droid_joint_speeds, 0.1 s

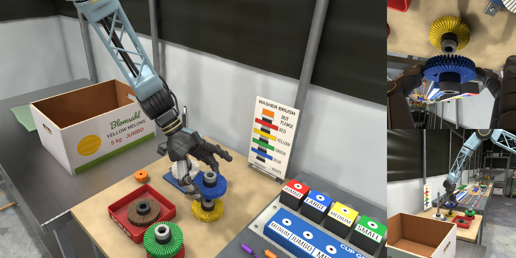R joints -24 59 -4 96 -64 36 47, 790 106 114, 32 -50 -81, 86 52 2, 90, tips 0 -60 176, 30 106 171, 0 53 178, -30 109 169. Torso joints 632. Camera 441 -408 664, 44 74 -51, 86 -51 0

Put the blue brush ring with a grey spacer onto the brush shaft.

[0.05, -0.40, 0.13, 0.03, 0.28, 0.28, -0.42, 0.51, 0.000, 0.000, 0.000, 0.000, 0.000, 0.000, 0.000, 0.000, 0.000, 0.000, -0.026, 0.016, -0.001]
